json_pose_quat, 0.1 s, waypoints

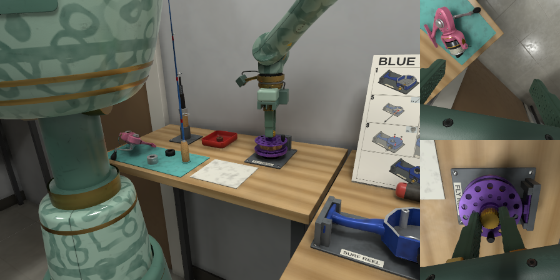R 277 -400 79, 0 1 -100, 93 -37 0, 24. L 398 104 205, 0 0 -100, 0 100 0, 110. Base. Camera -516 -247 355, 94 1 -34, -1 -100 -7
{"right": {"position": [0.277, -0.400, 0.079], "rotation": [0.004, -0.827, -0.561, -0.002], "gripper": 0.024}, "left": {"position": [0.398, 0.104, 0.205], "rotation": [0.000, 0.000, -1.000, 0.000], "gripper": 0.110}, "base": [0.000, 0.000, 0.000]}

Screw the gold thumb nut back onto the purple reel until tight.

{"right": {"position": [0.278, -0.401, 0.079], "rotation": [0.006, -0.838, -0.546, 0.000], "gripper": 0.000}, "left": {"position": [0.398, 0.103, 0.205]}}
